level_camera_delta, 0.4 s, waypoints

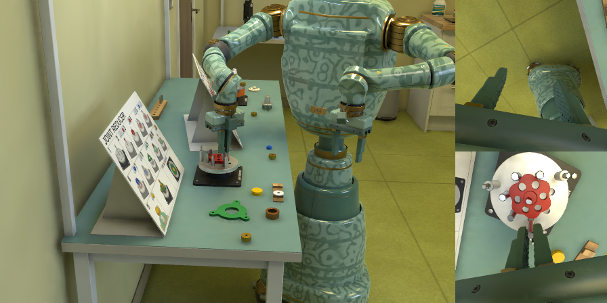R -2 607 1526, -3 100 5, 84 0 54, 9. L 349 573 1411, 0 100 0, -73 0 69, 66. Base. Camera 1538, 1 37 93, 100 -2 0

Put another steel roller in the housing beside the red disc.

R500507500500500500491 L500500500 B500500500
